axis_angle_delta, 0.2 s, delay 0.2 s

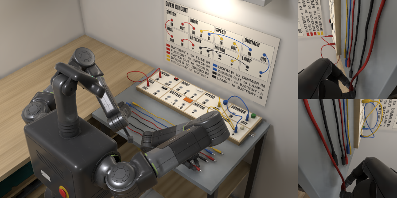R 406 -234 34, 0 -79 -62, 100 -2 2, 0, tips 15 36 124, 16 56 126, 7 45 63, -10 41 57, -22 41 52. L 412 229 35, 3 79 -62, -100 3 -2, 0, tips 14 -36 125, 16 -57 126, 7 -44 64, -10 -42 57, -22 -41 52. Base. Camera -364 -741 1186, 54 53 -65, 67 -75 -5

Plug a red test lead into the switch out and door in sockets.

right position: 0.7 3.1 5.9; rotation: 1.00 0.00 0.03 15.3; thumb: 0.1 0.5 -0.1; index: 0.1 -0.6 -0.2; middle: 0.0 -0.1 0.4; ring: 0.0 0.1 0.2; little: 0.1 -0.1 0.2
left position: 0.6 -1.6 5.8; rotation: -0.97 0.20 -0.17 15.6; thumb: 0.1 -0.6 -0.2; index: 0.1 0.6 -0.2; middle: 0.0 0.0 0.2; ring: 0.0 0.0 0.2; little: 0.0 0.0 0.2
base: 0.0 0.0 0.0
